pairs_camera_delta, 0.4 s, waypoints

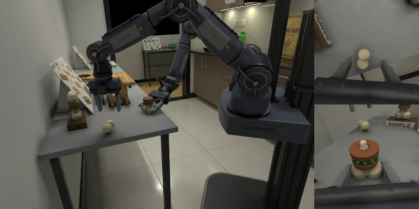R -41 23 979, -57 66 -50, -76 -19 61, 69. L -192 14 779, 6 89 45, 99 0 -13, 68. Base. Camera 1206, -5 -93 -36

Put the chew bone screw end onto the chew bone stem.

R: position x=+0 y=+0 z=+0 rotation rx=-0.1 ry=+0.0 rz=+0.0 grip=-10 | L: position x=-10 y=+33 z=-2 rotation rx=-5.8 ry=+3.9 rz=+2.6 | base forward=+0 left=+0 turn_left=+0.0
